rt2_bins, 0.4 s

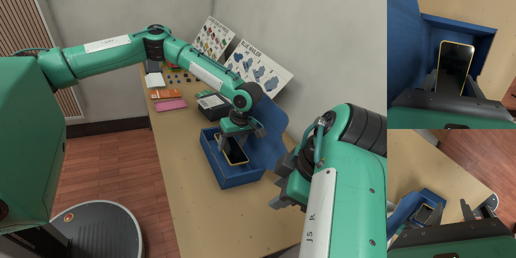R 627 -242 215, 1 16 -99, -70 -70 -12, 44. L 666 11 82, -1 -1 -100, -100 -1 1, 72. Base. Camera 365 -372 573, 27 68 -68, 95 -29 8

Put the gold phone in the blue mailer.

0 128 128 128 128 128 128 154 128 127 88 128 128 128 112 128 128 128
